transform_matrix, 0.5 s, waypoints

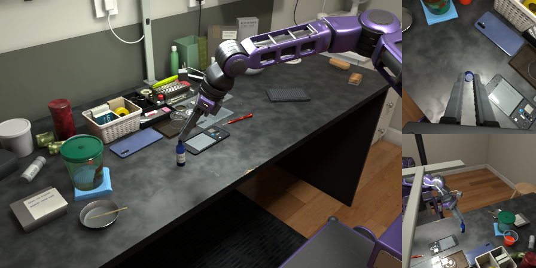R 593 223 103, 36 33 -87, 67 -74 0, 14. Camera -25 716 614, 62 -56 -54, -67 -74 0
matrix: 0.652 0.669 0.357 0.593 0.584 -0.743 0.327 0.223 0.484 -0.005 -0.875 0.103; gripper: 0.014

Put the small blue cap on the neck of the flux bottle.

matrix: 0.651 0.669 0.360 0.596 0.583 -0.744 0.327 0.225 0.486 -0.003 -0.874 0.092; gripper: 0.000
